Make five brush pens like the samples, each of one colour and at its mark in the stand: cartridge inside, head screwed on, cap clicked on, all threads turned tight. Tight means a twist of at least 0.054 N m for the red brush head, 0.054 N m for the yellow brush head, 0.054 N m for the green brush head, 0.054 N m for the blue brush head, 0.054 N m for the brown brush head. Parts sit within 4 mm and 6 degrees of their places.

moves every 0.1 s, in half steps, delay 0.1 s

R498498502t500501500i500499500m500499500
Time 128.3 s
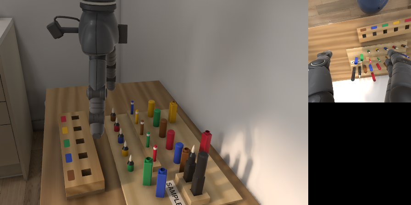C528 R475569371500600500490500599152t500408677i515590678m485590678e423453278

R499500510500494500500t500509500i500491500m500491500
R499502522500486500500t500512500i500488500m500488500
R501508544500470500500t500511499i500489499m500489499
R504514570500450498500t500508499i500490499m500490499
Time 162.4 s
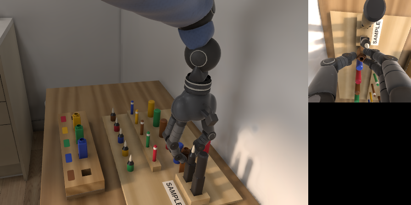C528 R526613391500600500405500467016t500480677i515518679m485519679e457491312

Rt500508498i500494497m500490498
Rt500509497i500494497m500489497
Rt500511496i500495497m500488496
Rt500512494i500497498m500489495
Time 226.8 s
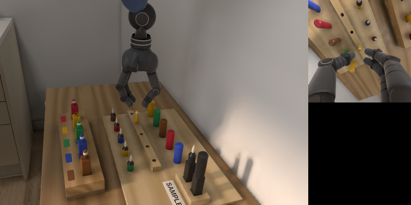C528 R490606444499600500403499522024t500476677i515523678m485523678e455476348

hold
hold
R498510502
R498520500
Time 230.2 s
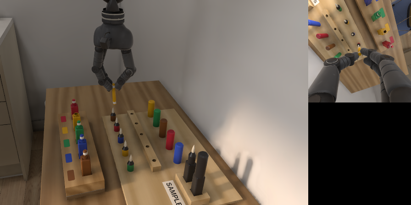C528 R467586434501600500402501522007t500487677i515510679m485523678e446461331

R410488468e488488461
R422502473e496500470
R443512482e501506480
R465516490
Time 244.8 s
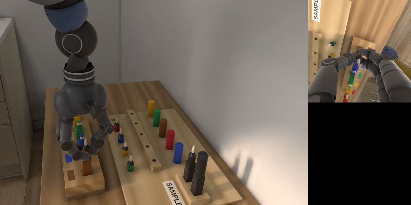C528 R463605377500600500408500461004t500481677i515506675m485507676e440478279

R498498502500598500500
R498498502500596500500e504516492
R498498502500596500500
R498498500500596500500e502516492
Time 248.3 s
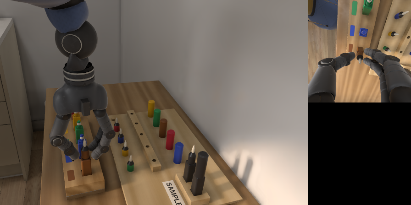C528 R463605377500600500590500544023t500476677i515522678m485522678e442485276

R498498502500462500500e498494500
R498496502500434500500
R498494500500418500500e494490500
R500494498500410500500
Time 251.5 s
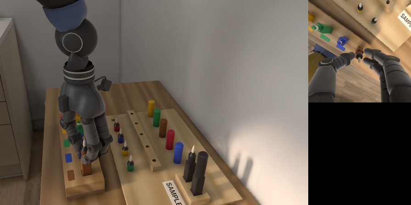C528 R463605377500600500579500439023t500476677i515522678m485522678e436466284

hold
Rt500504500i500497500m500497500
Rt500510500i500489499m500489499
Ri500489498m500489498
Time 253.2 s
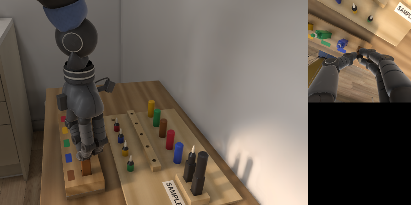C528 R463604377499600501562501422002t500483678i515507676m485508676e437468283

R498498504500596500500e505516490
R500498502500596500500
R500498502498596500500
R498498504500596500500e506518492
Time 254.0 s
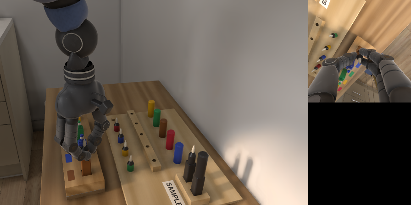C528 R463605377500600500424500435002t500483678i515507676m485508676e439475280

R498496500500596500500e503516490
R498498502500596500500
R498498502500596500500e504518494
R498498500498596500500
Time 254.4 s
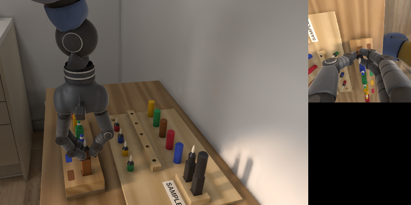C528 R463605377500600500400500503002t500483678i515507676m485508676e440478279

R498496502498596500500e504516494
R498498504500596500500
R498498502500596500500e503516488
R498498500500596500500
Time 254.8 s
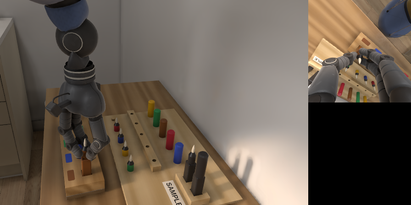C528 R463605377500600500428500569002t500483678i515507676m485508676e441481278

R498498502500596500500e503518490
R496498502500598500500
R496498502500596500500e503516490
R498498502500596500500
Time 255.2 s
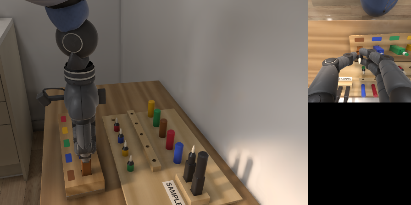C528 R463605377500600500493500600002t500483678i515507676m485508676e442484277

R498496502500596500500e503516490
R498498502500594500500
R498498502500594500500e501516490
R498498502500586498500e494488500
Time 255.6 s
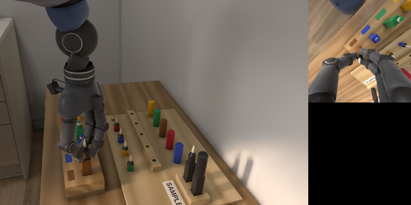C528 R463605377499600500561501579002t500483678i515507676m485508676e442487276

R498496504500572498500e492474505
R498496504500550500500
R498498502
hold
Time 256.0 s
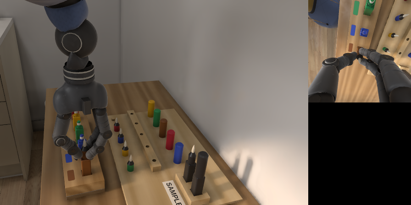C528 R463605377499600500590501543002t500483678i515507676m485508676e442484277

hold
hold
hold
hold
hold
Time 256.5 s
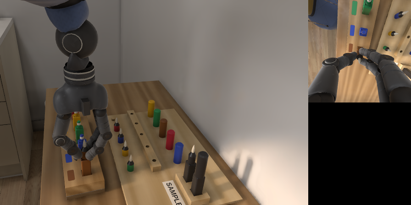C528 R463605377499600500590501544002t500483678i515507676m485508676e442484277

R498496504
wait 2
Rt500503499i500499499m500498499
Rt500502500i500499500m500499500
Rt500501500i500499500m500499500
Rt500499500i500500499m500500499
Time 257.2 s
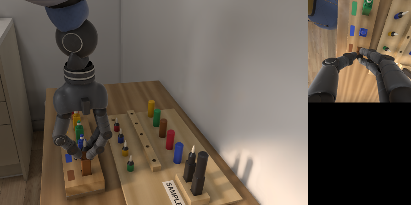C528 R463605377499600500590501544006t500481679i515509677m485510677e442484277

Rt500498499i500502499m500502499
Rt500497499i500503499m500503499
R498498502500496500500t500493499i500510501m500510501
R498498500500468500500t500496499i500513501m500512501e496494498
R498496500500438500500i500511501m500510501
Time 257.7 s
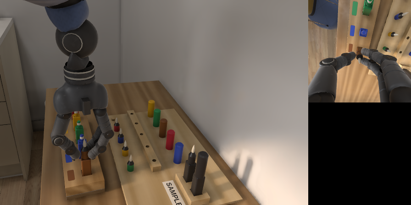C528 R463605377499600500585501553020t500475677i515518677m485518677e441483277

R498496502500420500500t500501499i500505501m500504501
R498498502500412500500i500501501e496490500
R500498500500408500500
R500496502500406500500e496488502
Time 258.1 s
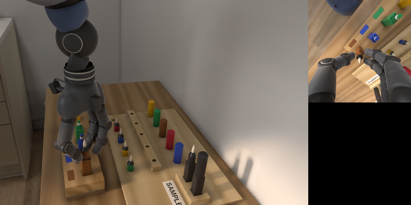C528 R463605377499600500535500593024t500476676i515523678m485522678e441480278

R498498502500404500500
R498498502500404500500e496488502
R498496502500404500500
R498496502500404498500e496488504
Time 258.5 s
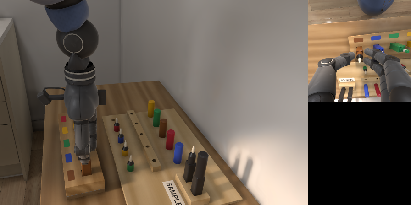C528 R463605377499600500464500593024t500476676i515522678m485522678e440477279

R498498502500404498500
R498498502500404500500e498490506
R498498502500404500500
R498496502500404500500e496488506
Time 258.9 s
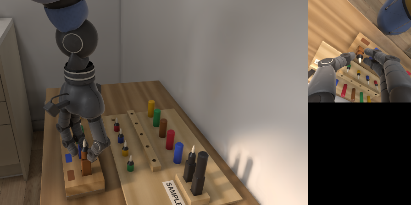C528 R463605377500600500411500545024t500476676i515522678m485522678e439474281

R498496502500404500500
R498496504500404500500e496486506
R498498502500404500500
R498496502500404500500e496488506
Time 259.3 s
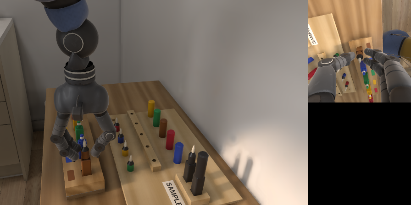C528 R463605377499600500404499473024t500476676i515522678m485522678e438471283

R498496502500404500500
R498498502500404498500e496486506
R498498502500404498500
R496496504500404500500e496486506
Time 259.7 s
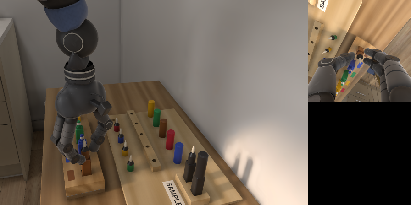C528 R463605377500600500446500416024t500476676i515522678m485522678e437467285

R496498502500404500500
R498496502500404500500e496488506
R496498502500404500500
R496498502500404500500e495486510
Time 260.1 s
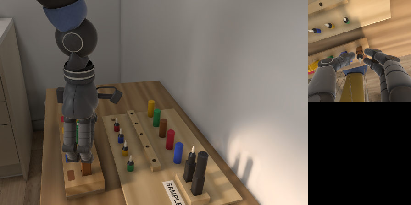C528 R463605377500600500516500401024t500476676i515522678m485522678e436463287

R498496502500404500500
R498496502500412500500e502510492
R496498502500426500500e516552467
R498500500500450500500e516556465
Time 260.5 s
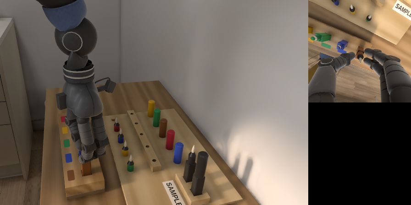C528 R463604377500600500573500432023t500476676i515522678m485522678e436466285

hold
hold
hold
Rt500502500i500498500m500498500
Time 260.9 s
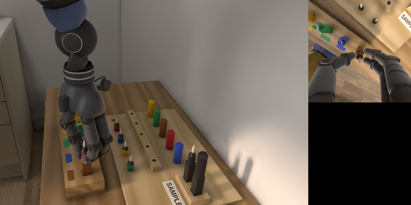C528 R463605377500600500579500439023t500476676i515522678m485522678e437469283

Rt500510500i500490499m500490499
Ri500490499m500489499
Ri500489498m500489498
Ri500490498m500489497
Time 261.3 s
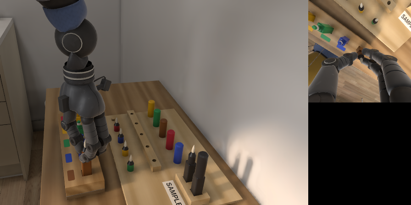C528 R463605377500600500579500439007t500484677i515514677m485513678e437469283

R498496502t500505500i500488497m500487496
Rt500507499i500488496m500487495
Rt500511497i500487495m500486494
Rt500515494i500486493m500485493
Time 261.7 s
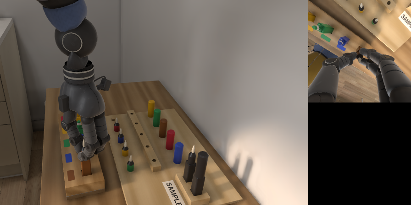C528 R463605377500600500579500439004t500482679i515508677m485508677e437469283

Rt500519492i500486493
Rt500521490
hold
hold
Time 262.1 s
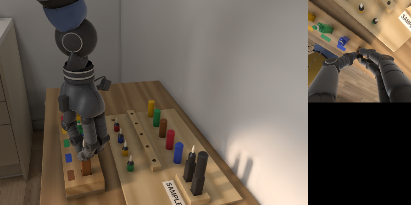C528 R463605377500600500579500439002t500483678i515507676m485508677e437469283

R498498502500504500500t500504498i500498498m500497498
R498498502500532500500t500506498i500497498m500495497
R498498502500562500500t500510496i500496496m500493495
R498498502498582500500t500513495i500493496m500490495
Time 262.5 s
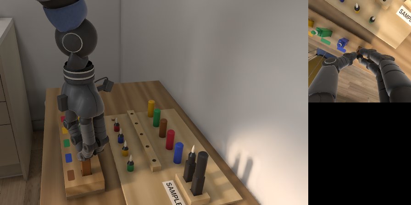C528 R463605377499600500562501422004t500482678i515509676m485509676e438471282

R500496502498592500500t500516493i500491495m500488494e506516494
R500496504500596498500t500518493i500488496m500486494
R498498502500596498500e505518490
R498498500500596500500
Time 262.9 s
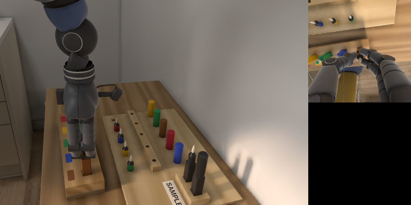C528 R463605377500600500496500400003t500484677i515509676m485509676e439474281

R500498502500596500500e504516492
R498498502498596500500
R498498502498596500500
R498498502500596500500e505520490
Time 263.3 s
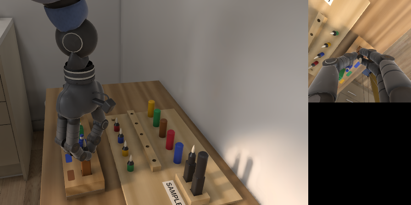C528 R463605377500600500437500423003t500484677i515508676m485509676e440476280

R498498500500596500500
R498496500500596500500e502516492
R498498502500596500500t500503499i500497499m500496499
R498498502500596500500t500505498i500495498m500493498e504518492
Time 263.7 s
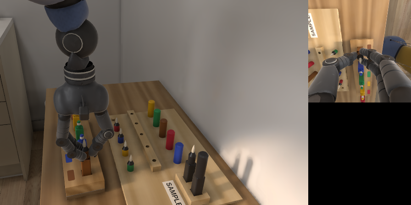C528 R463605377500600500400500494003t500483678i515509676m485510676e441480278

R498498502500596500500t500508497i500493497m500490497
R498498502500598500500t500511496i500491496m500487495e502516492
R498498502500598500500t500515494i500489495m500486493
R498498502500596500500t500518492i500487494m500486493
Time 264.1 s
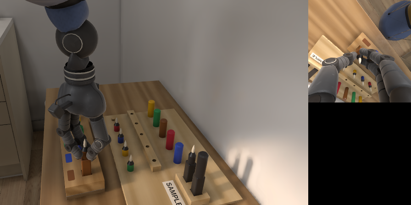C528 R463605377500600500422500563003t500482678i515508676m485508677e441483277

R498498500500596500500e502516492
R498498502500596500500
R498498502500596500500e502516492
R498498502500596500500t500506498i500498499m500497498
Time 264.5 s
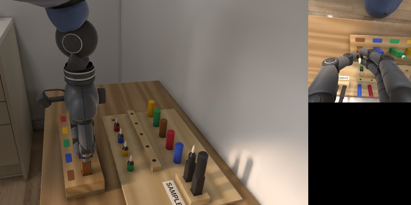C528 R463605377500600500475500597002t500483678i515507676m485508676e442485276

R496498502500596500500t500509498i500496499m500495497e502516492
R496498502500596500500t500512497i500495498m500494496
R498498502500594500500t500515495i500493497m500491495e500512494
R498498502500592500500t500517493i500490495m500488494
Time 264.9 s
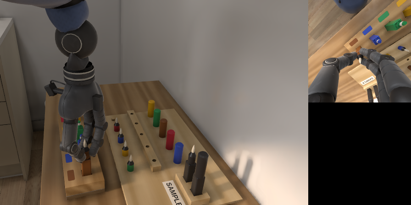C528 R463605377500600500554500584003t500484678i515509676m485510676e443488275

R498498504500584500500t500518491i500488494m500486493e496490500
R498498502500574500500e494478504
R498498502500550498500
R498498502500520498500t500502499i500496499m500495499
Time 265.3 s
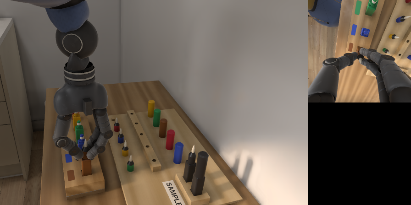C528 R463605377499600500588501547002t500484677i515509676m485509676e442486276

R498498502500504500500t500504498i500494498m500493498
Rt500506497i500492497m500490497
Rt500511497i500490496m500489497
Rt500513496m500490496
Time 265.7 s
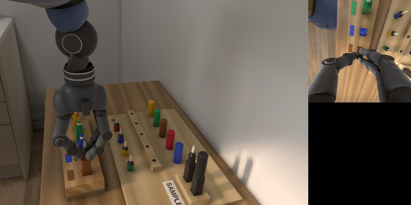C528 R463605377500600500590500543003t500482678i515507676m485507677e442486276

Rt500506498i500496498m500496498
Rt500500499i500501500m500501499
Rt500498499i500502500m500503499
Rt500497500i500504500m500504500
Rt500496500i500505500m500504500
R498496502t500495500i500511501m500510501
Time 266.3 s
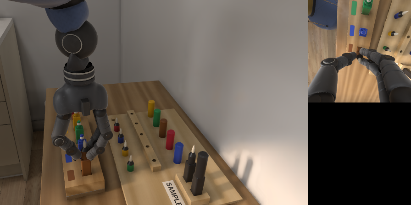C528 R463605377500600500590500543009t500479678i515510676m485511676e442486276

R498496502500478500500t500497499i500513501m500512501e496494498
R498498502500446500500t500499499i500509502m500509502
R498498502500422500500t500501499i500504501m500504501
R500496500500410500500e496490500
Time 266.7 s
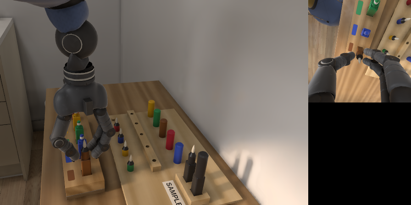C528 R463605377499600500575500566024t500476677i515522678m485522678e442485277

R500496500500406500500
R498496502500406498500e496490500
R498498502500406500500
R498496502500404500500e496490502
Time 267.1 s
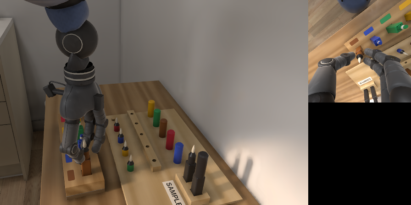C528 R463605377500600500514500599024t500476676i515522678m485522678e441482277

R500498502500404500500
R498496500500406500500e496488504
R498498500500406500500
R498496502500404500500e496488504
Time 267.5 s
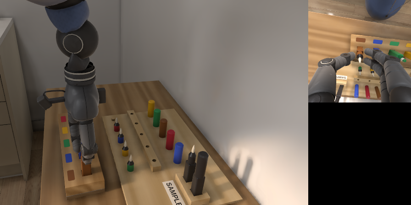C528 R463605377499600500444500583024t500476676i515522678m485522678e440479278

R498498504500404500500
R498496504500406498500e496488504
R498498502500406498500
R498496502500404500500e496488506
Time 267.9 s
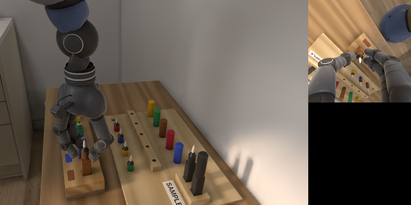C528 R463605377500600500406500534024t500476676i515522678m485522678e439476280

R498498502500404500500
R498496502500406500500e496488506
R498496502500406500500
R498498502500404500500e498488506
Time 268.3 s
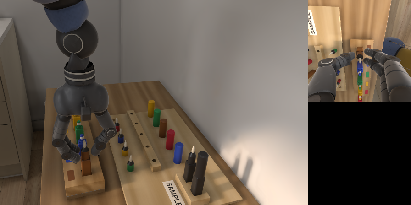C528 R463605377499600500411499454024t500476676i515522678m485522678e438472282

R498498502500406500500
R498496504500406498500e496486506
R496498502500404498500
R496496502500404500500e496488506
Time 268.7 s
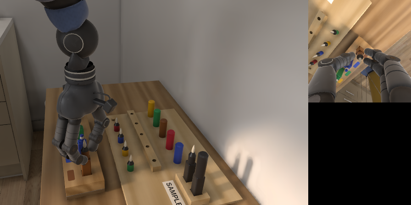C528 R463605377500600500464500407024t500476676i515522678m485522678e437468284

R498496502500406500500
R498498502500406500500e496488506
R496498502500404500500
R496496502500410500500e500506496
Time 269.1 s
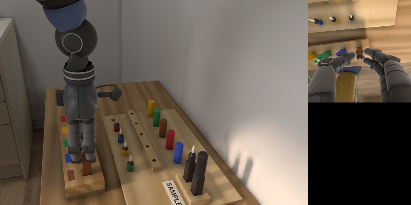C528 R463605377500600500535500406024t500476676i515522678m485522678e436465286

R496498500500424500500e507526484
R498498502500446500500
R500498502500474500500
hold
